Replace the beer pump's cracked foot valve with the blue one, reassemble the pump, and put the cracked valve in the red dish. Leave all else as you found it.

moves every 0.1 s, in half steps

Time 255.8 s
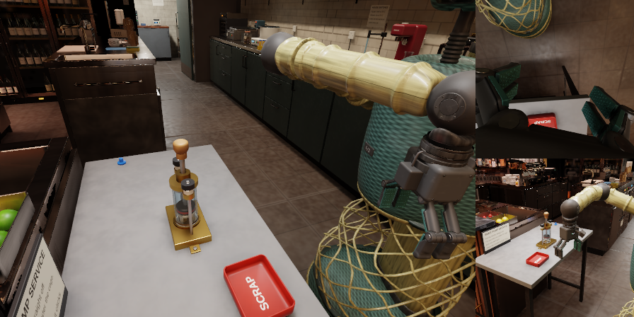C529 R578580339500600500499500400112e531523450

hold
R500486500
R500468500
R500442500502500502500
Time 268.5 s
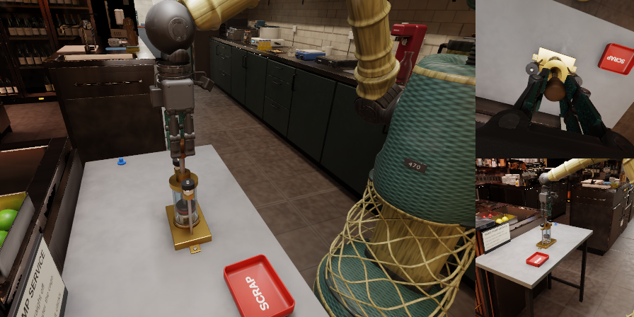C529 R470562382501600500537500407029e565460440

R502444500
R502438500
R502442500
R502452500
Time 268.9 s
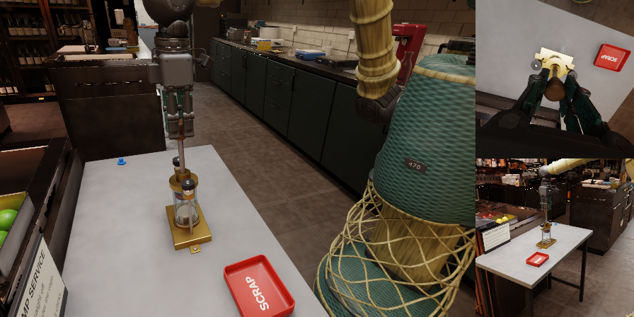C529 R470551382500600500537500407029e568458442

R502462500
R502466500
R502458500500498500500
R498466504500496500500
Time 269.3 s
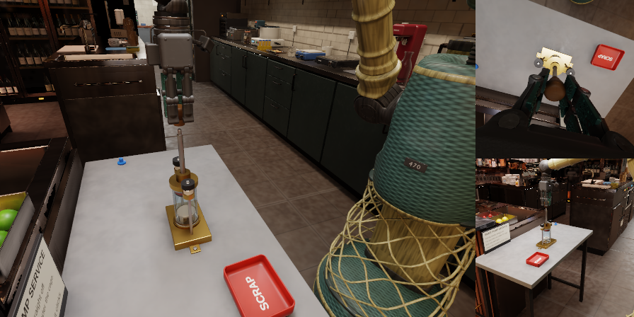C529 R470543382500600500538500407029e569456443

R485472528500490500500
R472480555500486500500
R461496579500482500500
R457516589500480500500
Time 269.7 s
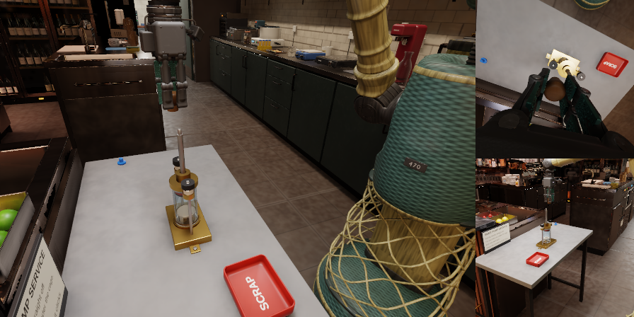C529 R464541395500600500548500412029e566455451

R455526589500478500500
R455532589500478500500
R459544583502480500500
R464558573502480500500
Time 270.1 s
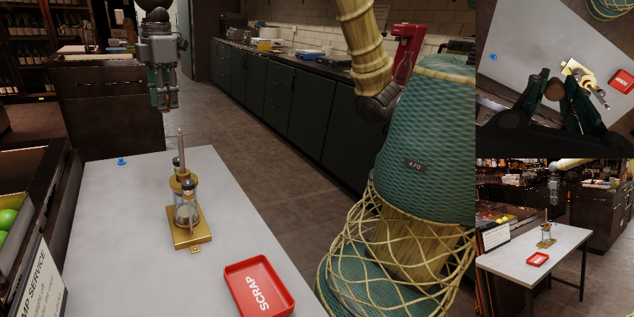C529 R455547411500600500560500420029e558457464

R472576555500478500500
R481590541500478500500
R489596524500480502500
R496600510500480502500
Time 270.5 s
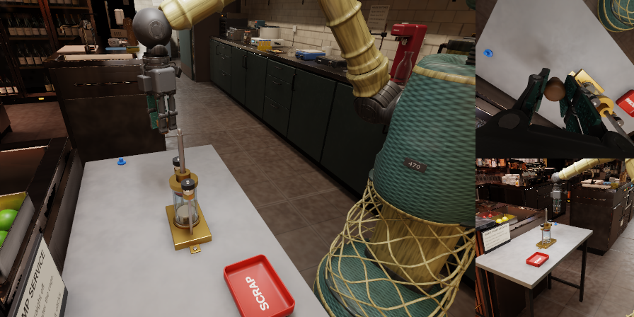C529 R450569421500600500573500432029e550462471

R500602502500478500500
R500602500500478500500
R500604500500480500500
R500602500500480502500
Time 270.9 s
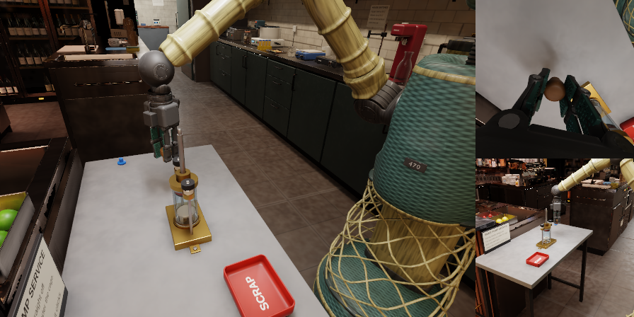C529 R450591421501600500583499444029e541469471

R502602498500478502500
R502598498500480500500
R502582500500486500500
R502562500500492500500
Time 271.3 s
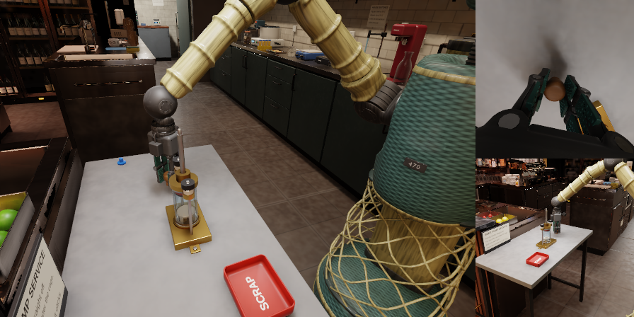C529 R450611421500600500590500455029e532478470

R502538500
R502522500
R500510500
R500504500500500500523
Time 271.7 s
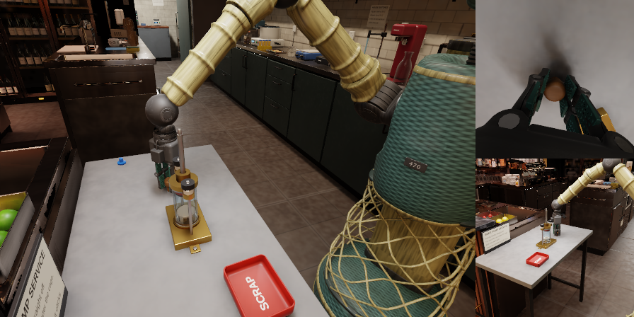C529 R450615421500600500590500456029e530481469

hold
hold
hold
R502496498
